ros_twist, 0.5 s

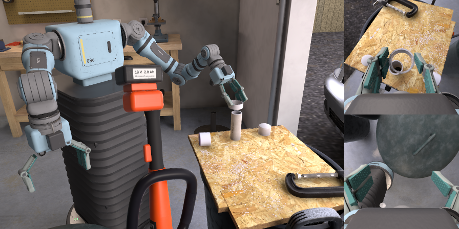R 521 -387 926, 0 0 -100, 0 -100 0, 120. L 534 321 919, 68 -14 -72, -19 -98 1, 55. Camera 1132 -566 1333, -68 62 -41, 69 72 -4

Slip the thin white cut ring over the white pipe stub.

right_twist: {linear: {x: 0.000, y: 0.000, z: 0.000}, angular: {x: 0.00, y: 0.00, z: 0.00}}
right_gripper: {position: 0.120}
left_twist: {linear: {x: -0.004, y: 0.017, z: -0.036}, angular: {x: 0.01, y: 0.00, z: 0.16}}
left_gripper: {position: 0.046}
